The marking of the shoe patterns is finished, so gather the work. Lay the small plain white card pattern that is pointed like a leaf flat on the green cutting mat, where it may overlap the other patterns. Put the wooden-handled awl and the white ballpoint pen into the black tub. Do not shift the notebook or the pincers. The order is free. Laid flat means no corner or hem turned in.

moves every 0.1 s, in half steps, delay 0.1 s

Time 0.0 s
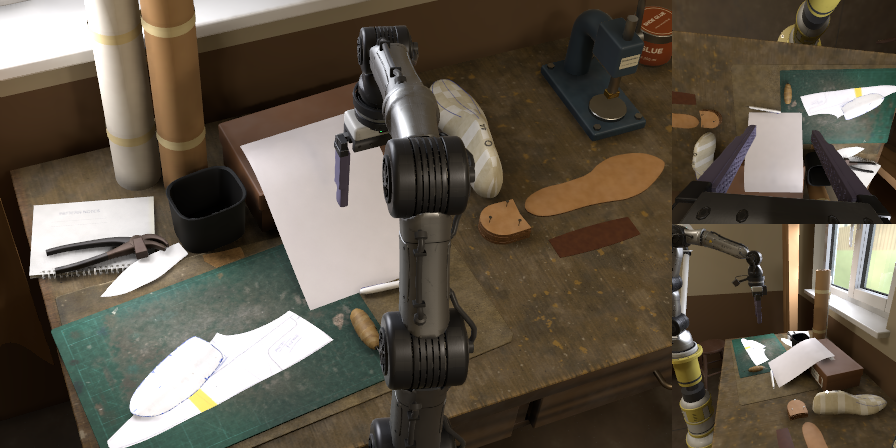C549 R518774506500600500407500464080e524691436

hold
R490506502500504500500
R476516504501510502496
R455528507501518502500
R435540511501524502496
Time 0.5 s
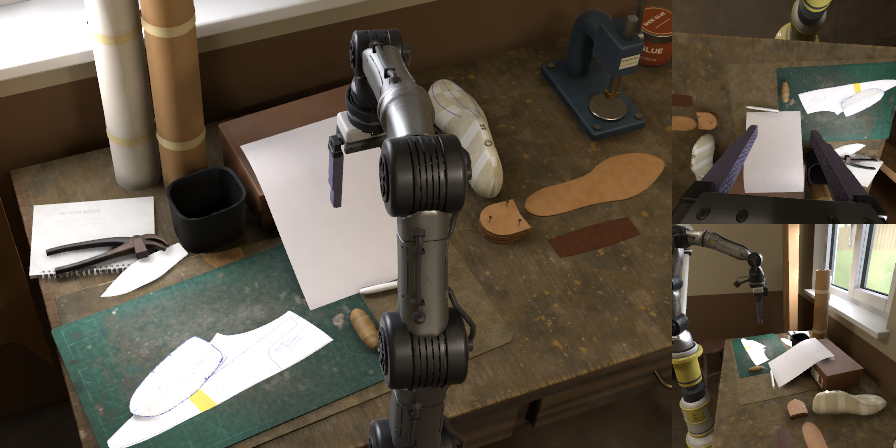C549 R512777506499600500404499471076e523692437

R417552515500532504500
R405560518501538506495
R399564518502544505500
R397564519502546505496
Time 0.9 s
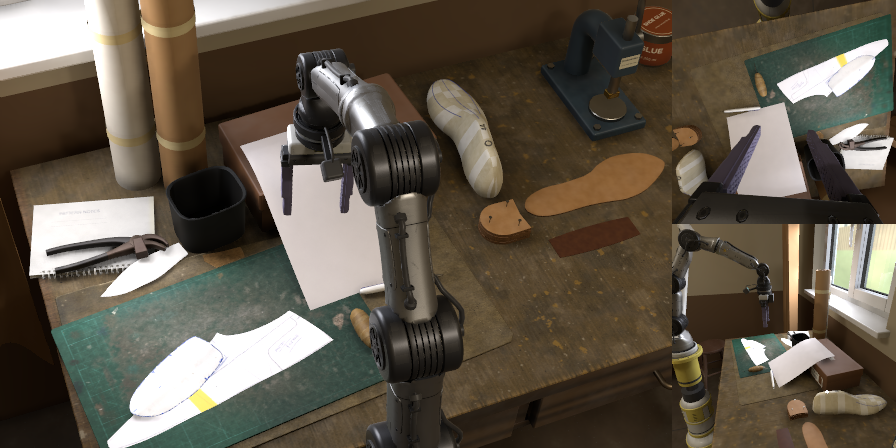C549 R495788510497600501400497494067e518695444

R397566519501548508500
R395566520501550508494
R397566519503554507500
R398566521503556507494
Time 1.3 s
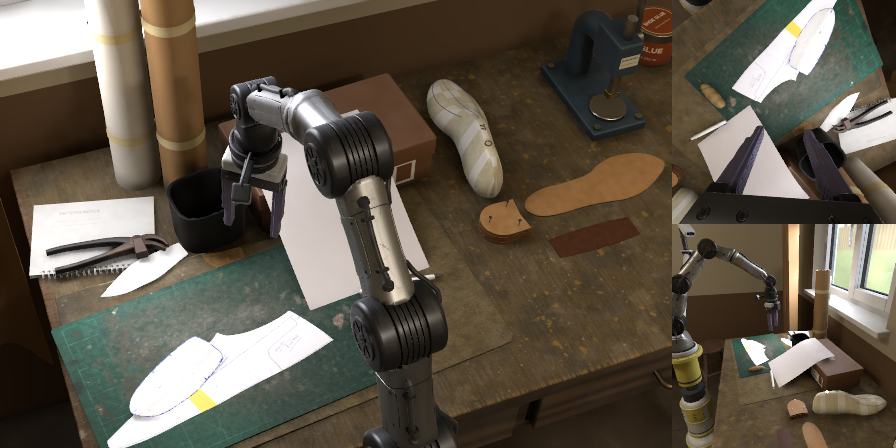C549 R470804514494600504407493536057e503705456

R400564522503560507500
R402564521502564510500
R404566520503550507500
R403568519502526504500
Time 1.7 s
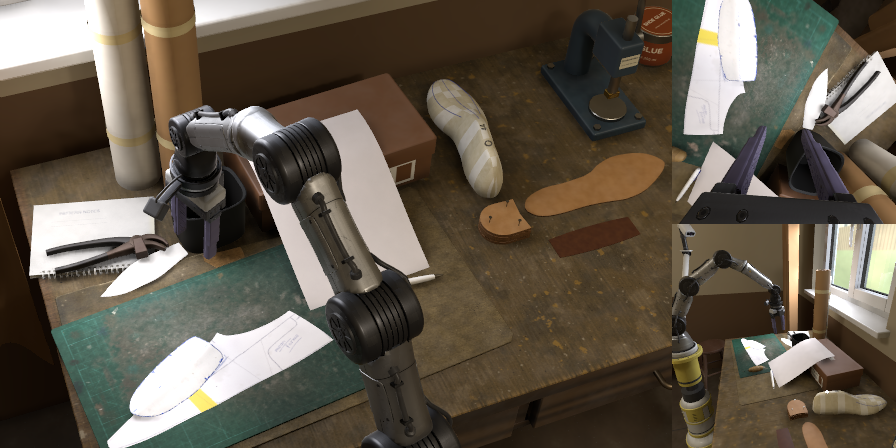C549 R451817518492599508428488569051e493713461

R411564517502510504500
R424558516502506504500
R445548513501506502500
R467538510503506501500
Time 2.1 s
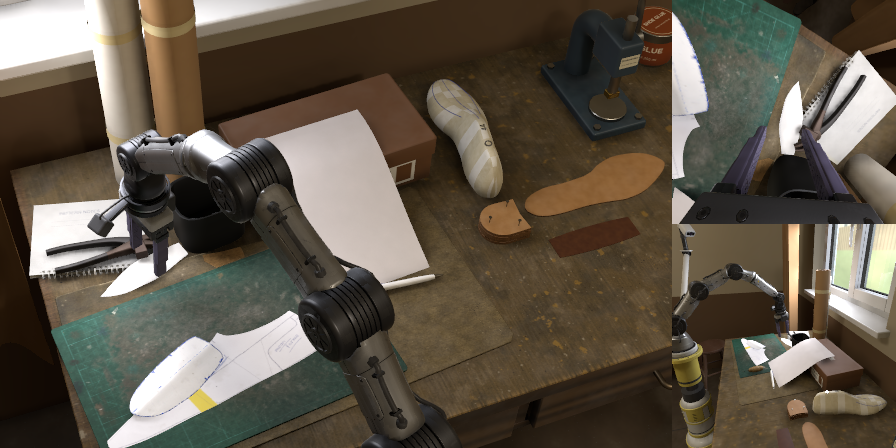C549 R432831522492599510436487576051e477730468

R485522506503504501500
R495508502
hold
R500500500
hold
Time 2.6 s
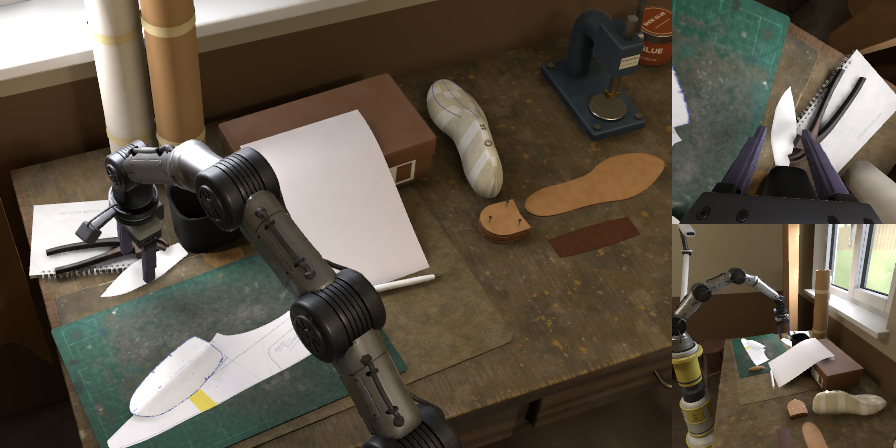C549 R430834522491599511437486577051e476733469

R500504500
R499508503
R499510503
R499510503
R498510501
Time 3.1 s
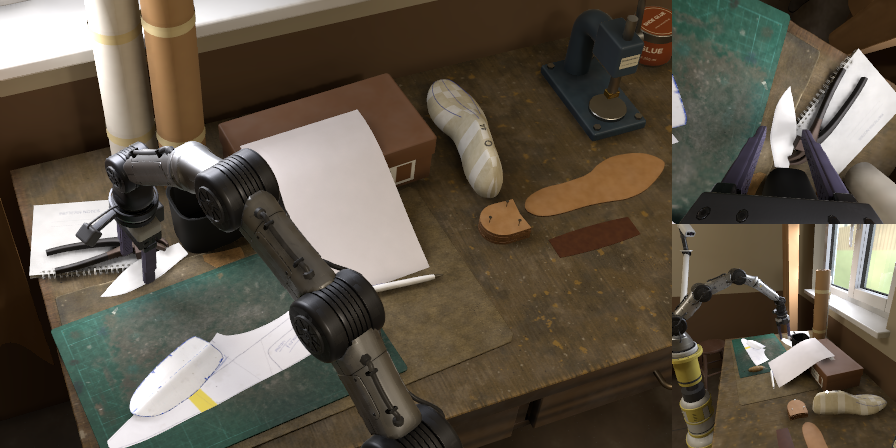C549 R430836523491599511437486576051e475734470

R498512501
R498512501
R499510503
R499510503
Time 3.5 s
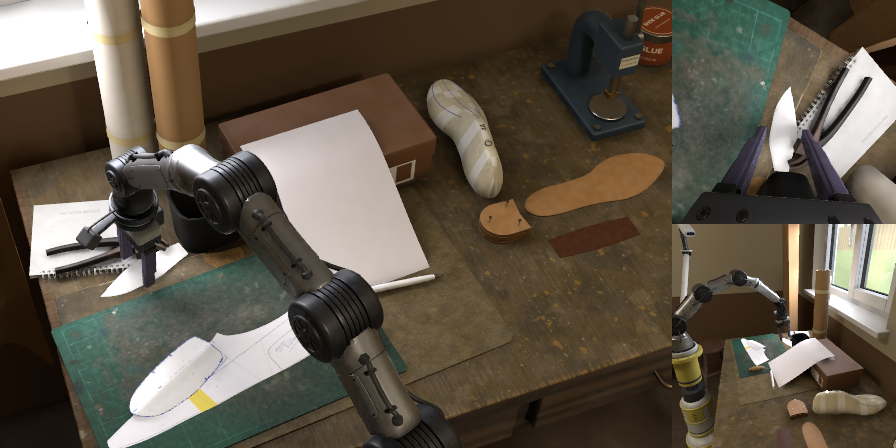C549 R430839523491599511437486576051e475736470

R498510501
R500510500
R498510501
R499512503
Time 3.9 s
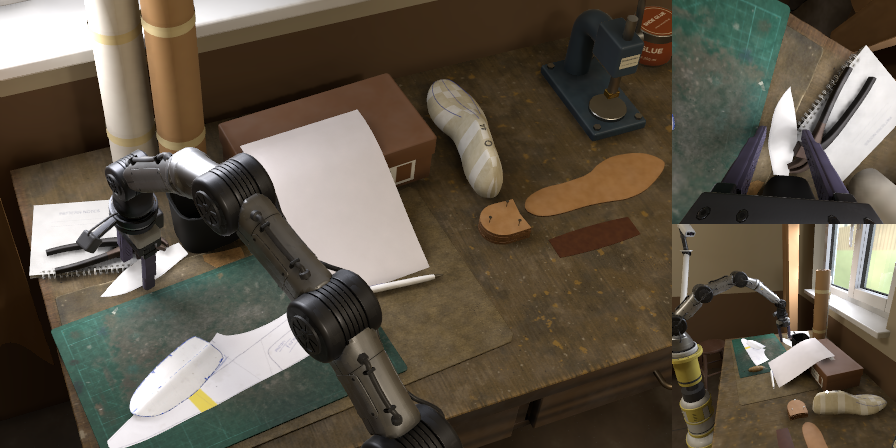C549 R429841523491599511437486576051e474738471

R498512501
R500512500
R500510500
R500500500
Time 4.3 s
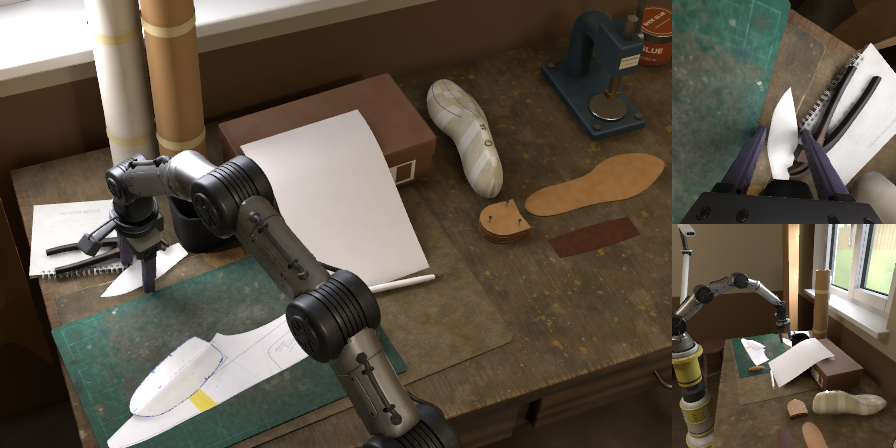C549 R429842523491599511437486576051e474739471

hold
hold
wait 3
R500500500
R500500500500500500497
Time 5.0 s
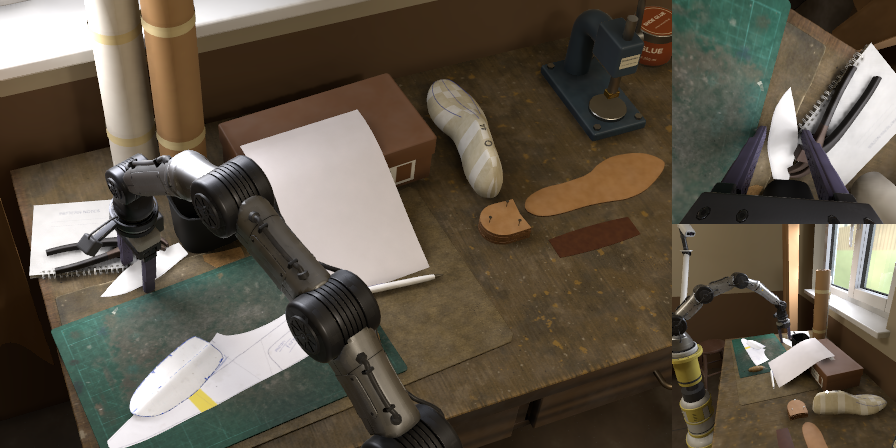C549 R429842523491599511437486577051e474739471

R500500500500500500496
hold
R500500500500500500497
hold
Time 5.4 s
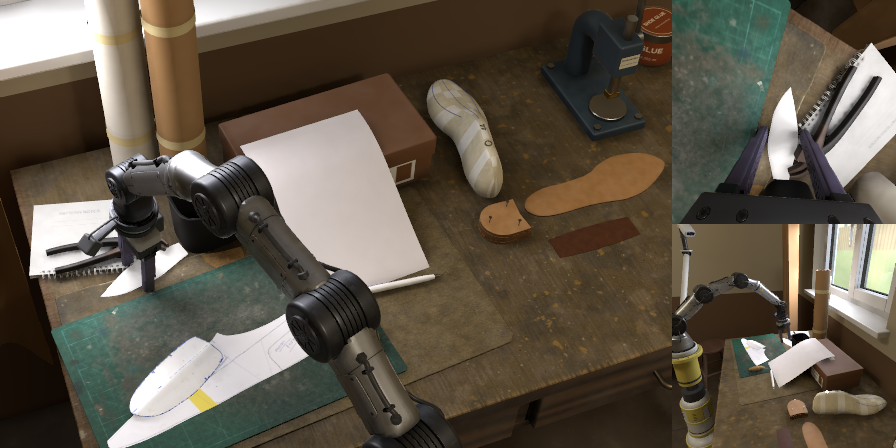C549 R429842523491599511437486577044e474739471

R500500500500500500497
R502498499
R506492493
R511486486
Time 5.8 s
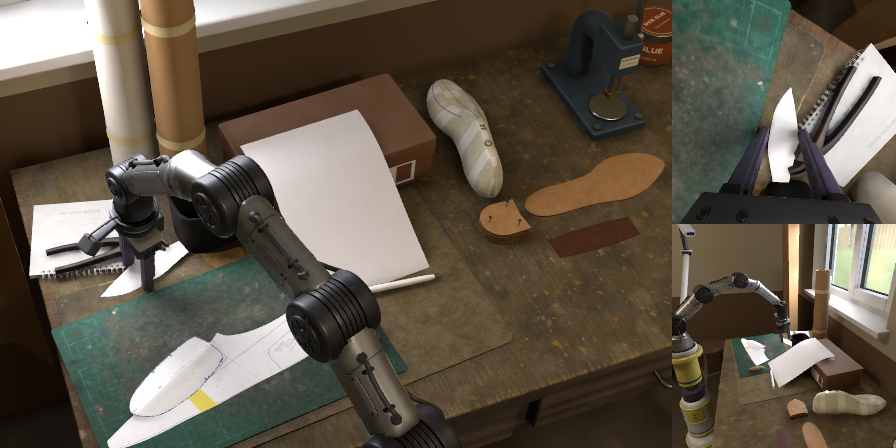C549 R430842523491599511437486577043e474738471

R513484481
R514484478
R516482471
R515480460
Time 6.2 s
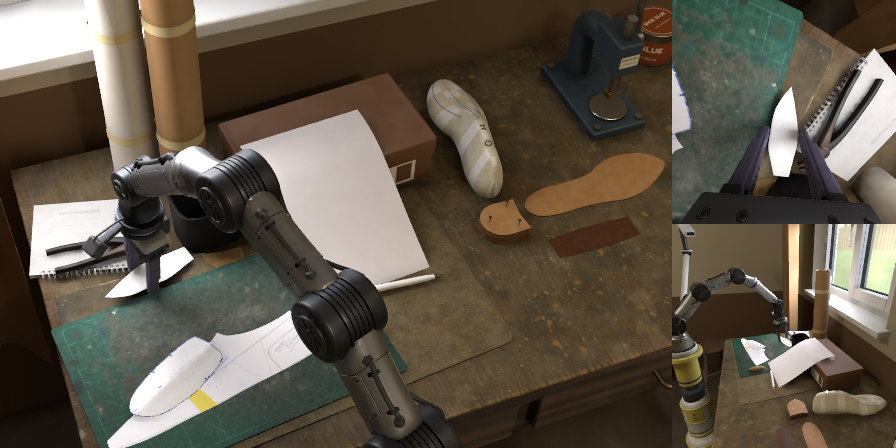C549 R433838518491599511437486577042e477731467

R515482445498502501500
R518486433495506498500
R517492434490512493500
R514498442484518489500
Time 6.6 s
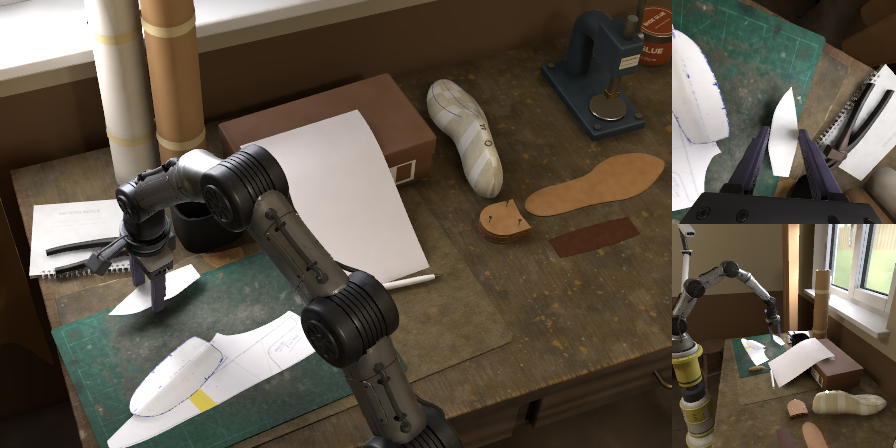C549 R437835505494599508441490580042e478724461

R509502457484518489500
R507504471490512491500
R504502485494506496500
hold
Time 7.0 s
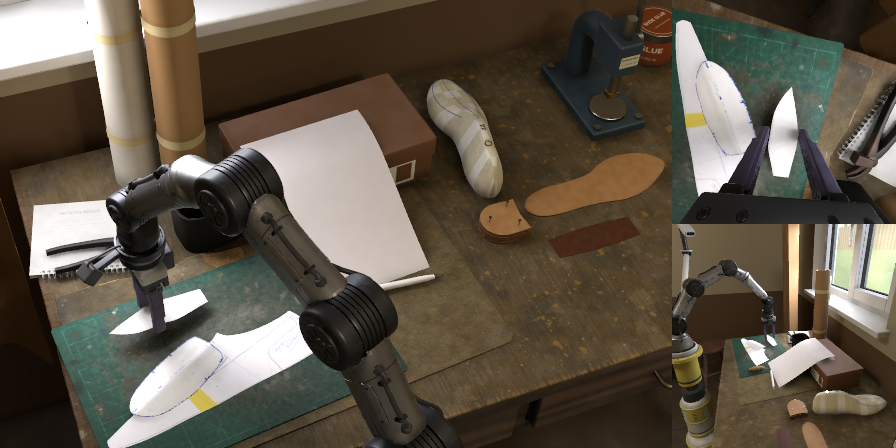C549 R438835498500600500448500586042e477724459

R500500500
hold
R500502500
R500510500
R500518500
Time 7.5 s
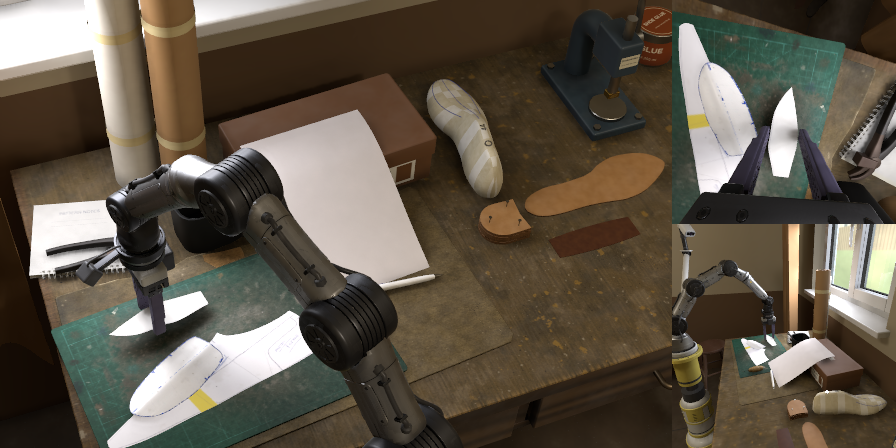C549 R438836498500600500448500586042e477724460

R500522500
R500524500
R500522500
R500518500
